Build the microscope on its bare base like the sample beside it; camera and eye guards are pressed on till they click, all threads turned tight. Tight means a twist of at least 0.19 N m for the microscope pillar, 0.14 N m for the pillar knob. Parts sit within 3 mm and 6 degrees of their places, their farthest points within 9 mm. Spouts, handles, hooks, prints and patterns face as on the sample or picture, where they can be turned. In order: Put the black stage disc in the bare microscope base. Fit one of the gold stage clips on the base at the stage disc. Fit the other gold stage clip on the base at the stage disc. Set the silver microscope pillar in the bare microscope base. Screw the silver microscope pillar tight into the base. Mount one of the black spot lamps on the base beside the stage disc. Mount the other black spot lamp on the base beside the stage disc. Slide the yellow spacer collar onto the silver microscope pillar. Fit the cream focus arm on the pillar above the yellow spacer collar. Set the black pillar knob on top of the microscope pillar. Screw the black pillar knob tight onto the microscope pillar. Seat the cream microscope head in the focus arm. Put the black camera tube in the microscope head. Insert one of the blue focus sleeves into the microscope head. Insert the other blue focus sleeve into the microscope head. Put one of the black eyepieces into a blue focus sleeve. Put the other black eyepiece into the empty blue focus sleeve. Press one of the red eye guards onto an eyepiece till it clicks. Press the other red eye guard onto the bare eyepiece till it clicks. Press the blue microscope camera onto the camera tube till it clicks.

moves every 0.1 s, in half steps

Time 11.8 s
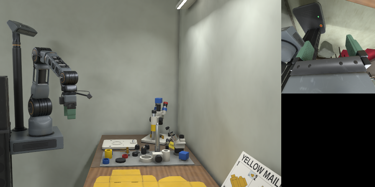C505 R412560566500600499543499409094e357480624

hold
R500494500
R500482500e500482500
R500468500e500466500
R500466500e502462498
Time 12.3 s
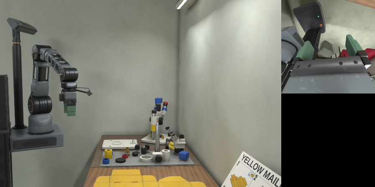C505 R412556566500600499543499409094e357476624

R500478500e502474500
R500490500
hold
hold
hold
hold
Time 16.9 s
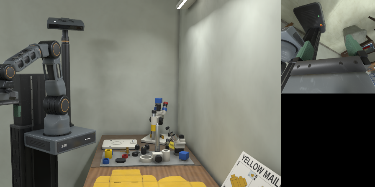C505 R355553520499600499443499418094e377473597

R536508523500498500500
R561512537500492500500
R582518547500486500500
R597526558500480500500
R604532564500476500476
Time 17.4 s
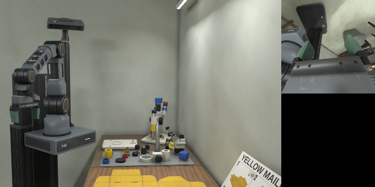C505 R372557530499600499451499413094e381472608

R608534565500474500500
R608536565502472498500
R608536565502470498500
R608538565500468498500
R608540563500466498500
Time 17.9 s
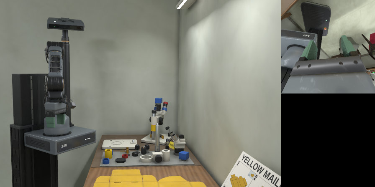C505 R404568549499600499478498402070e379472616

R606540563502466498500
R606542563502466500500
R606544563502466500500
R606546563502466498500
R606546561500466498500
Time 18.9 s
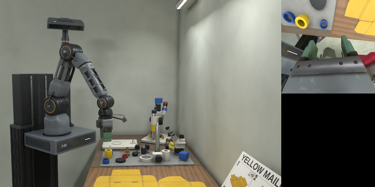C505 R458594582500600499539500408070e406476600

R593572554500468498500
R580580547500472498500
R563582539502478500500
R540570523502486500500
R521554510500494498500
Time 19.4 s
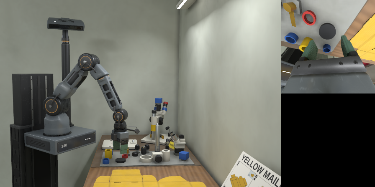C505 R474613592500600500557500418070e430490600

R508534503
R502518500
hold
hold
R500500500
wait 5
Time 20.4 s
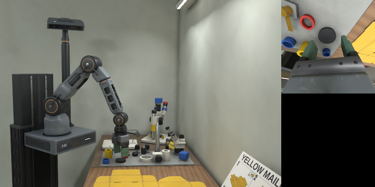C505 R475616592501600500557499418070e433493600

R500516502
R499532506
R498540504
R500534502
R500524500
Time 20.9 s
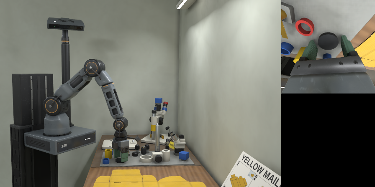C505 R475624593500600500557499418070e438497600

R500514500
hold
hold
R500500500500498500460
R500500500500498500460
R500500500500500500460
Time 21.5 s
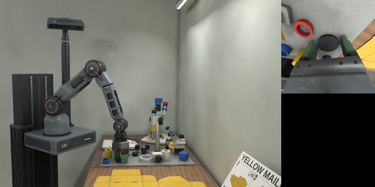C505 R475625593501600500557499418070e439499599

hold
R498500500500500500460
R498500500500500500490
R500500500500500500490
R500500498500500500490
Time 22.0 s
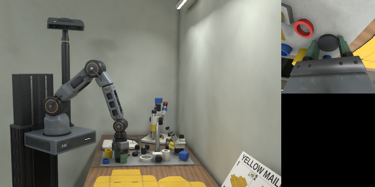C505 R475625593501600500557499418056e439499599

hold
R500500500
hold
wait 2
R500480500
R498460504
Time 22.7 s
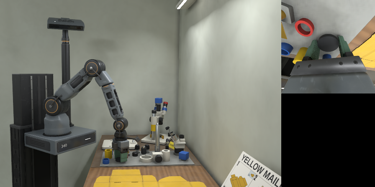C505 R475623593501600500557499418056e438498599

R496436522
R494424545
R488424573
R482436598
R479452614
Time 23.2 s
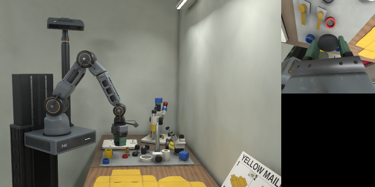C505 R472605610501600499557499418056e425485609

R480466620
R480478624
R478488626502502500500
R478498626
R478508624
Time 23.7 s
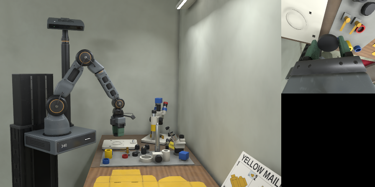C505 R466601643501600500556499417056e419483623

R478524624
R480538618
R484556598
R488568571
R493566541
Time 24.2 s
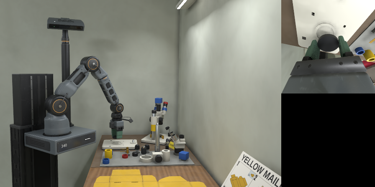C505 R462614668501600500556499417056e423491640

R497554516
R500534504
R500518500
hold
R500502500
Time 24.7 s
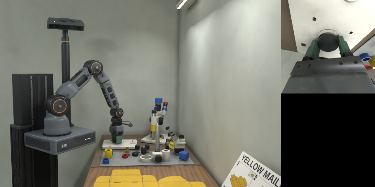C505 R462620669501600500556500417056e427496644

hold
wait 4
R500506500500500502500
R500512500
hold
hold
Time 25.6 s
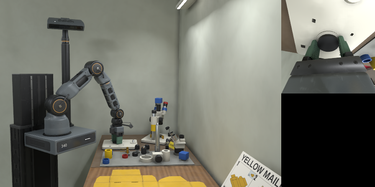C505 R462622669500600501556500417056e428498645

hold
R500502500500500500510
hold
hold
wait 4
R500500498
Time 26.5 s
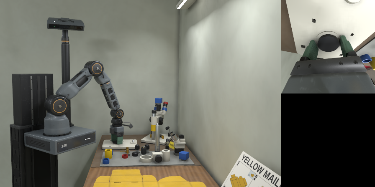C505 R462622670500600500556500417067e428498645

hold
hold
R500500500
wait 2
R500480500
R500460500
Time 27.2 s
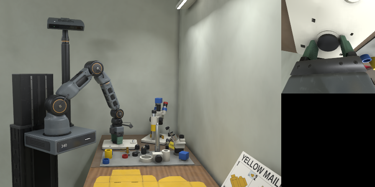C505 R462620669500600500556500417066e428497644

R502444498500502500500
R505440490500504500500
R517440460500512500500
R530446429500520500460
R542460400500528500460
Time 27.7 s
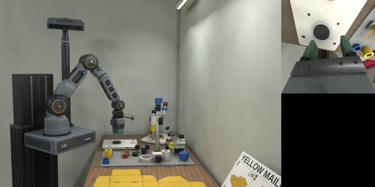C505 R464607664500600501551500414066e421488635

R548474382498534500460
R551488371498536500500
R553500371498536500500
R552514377498534500463
R545526390498532498500
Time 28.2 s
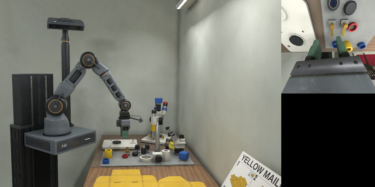C505 R478603629500600500520500402042e426487619

R532538421500522498500
R518544454500512498500
R508534481498506500500
R504520496498502500500
R500508500
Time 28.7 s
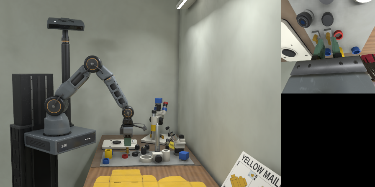C505 R483611618500600500508500400023e434492614

hold
hold
hold
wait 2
R500516500
R500532500
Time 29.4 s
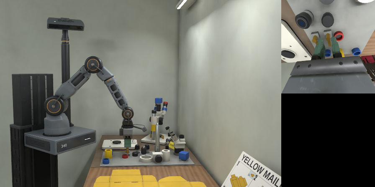C505 R483612618501600500509500400023e434493614

R500540500
R500536500500500498500
R500524500
R500512500
R500504500
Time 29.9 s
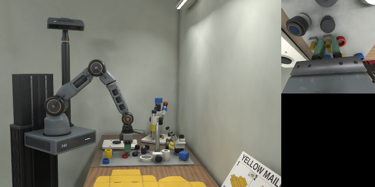C505 R483620618501600500509500400023e439497614

hold
R500500500500500500478
hold
hold
hold
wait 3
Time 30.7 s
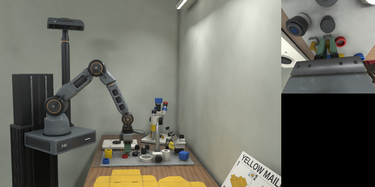C505 R483620618501600500509500400013e439498614

hold
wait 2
R500482500
R500460502
R499440506500498500500
R497430516500496500500
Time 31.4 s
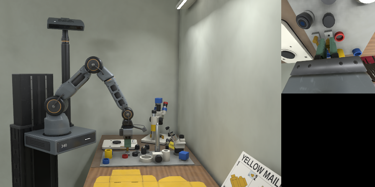C505 R483611619502600500509499400013e434493614

R492428543500486500500
R486436573500476502500
R482456602500468502500
R480476622500464500500
R479496630502460500500
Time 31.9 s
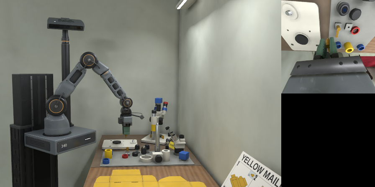C505 R479599643502600499534499406013e424486623

R477508630502460500500
R477522628502460500500
R478532626500460500500
R482544616500464500500
R484552600502470500500
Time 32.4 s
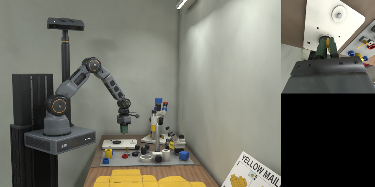C505 R473606675501600499564499423013e425493640

R487554565502480500500
R493550535502488500500
R499536512
R500520502
R500508498
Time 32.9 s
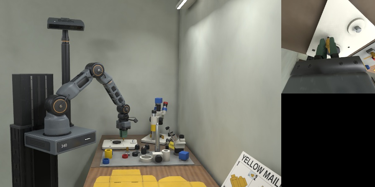C505 R472615682501600501570499428013e429500648

hold
hold
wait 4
R500502500
R500504500
R500506500498500502500
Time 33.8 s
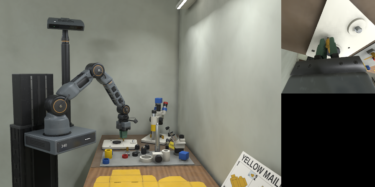C505 R472617682501600501570500428013e429501648

R500508500
R502506500500500500500
hold
hold
R500508498
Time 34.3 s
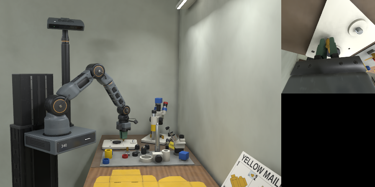C505 R472618682501600500570500428013e430502648

R500516498
R500516500
R500514500
hold
hold
R500504500500500500510
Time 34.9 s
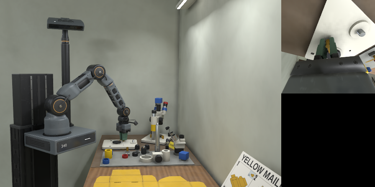C505 R472620682501600500570500428013e431503649

hold
hold
hold
R500500500
hold
hold
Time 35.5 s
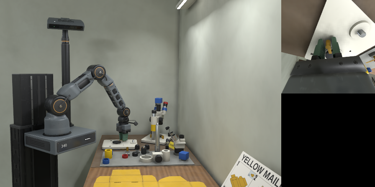C505 R472621682501600500570500428023e431504649

R500480498
R500460498
R500444498
R501440490500504500500
R507442461500514500500
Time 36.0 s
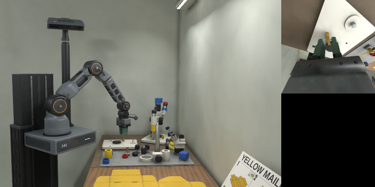C505 R472609680501600500568500427023e427497646

R514448429500528500500
R520460398500540500500
R524474378500546500500
R525490367498550500500
R525502365498550502500
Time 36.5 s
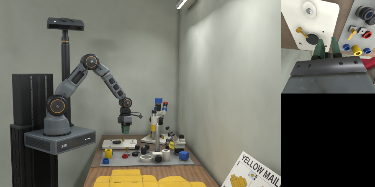C505 R478601650501600500535500406023e425488630

R523518374498548502500
R521530388500542500500
R516540422500530498500
R508544455498518500500
R505534484
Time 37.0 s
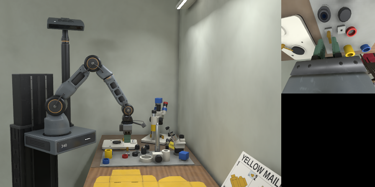C505 R482610629500600500508500400023e431491620

R502518496
R500506500500500498500
R500502500
hold
hold
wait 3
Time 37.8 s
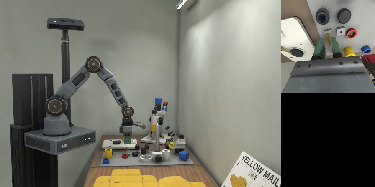C505 R482611629501600500507500400023e433492620

R500516500
R500532500
R500540500
R500536500
R498524500
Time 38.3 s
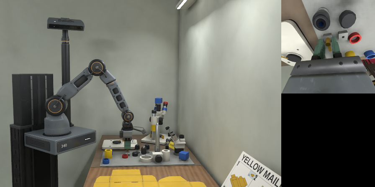C505 R482619629501600500508500400023e437497621

R500514500
hold
hold
R500498500500500500478
hold
hold
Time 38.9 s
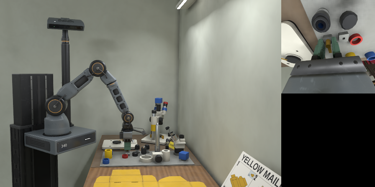C505 R482620629501600500508500400020e438498621

hold
hold
hold
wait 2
R500484500
R498466502
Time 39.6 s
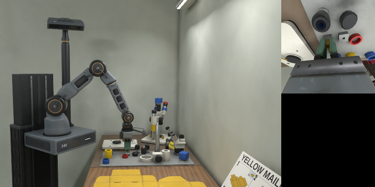C505 R482619629501600500508500400013e438497621

R497458508500506500500
R494460521500514500500
R488464545500530502500
R480468568500548500500
R475474588500560500500
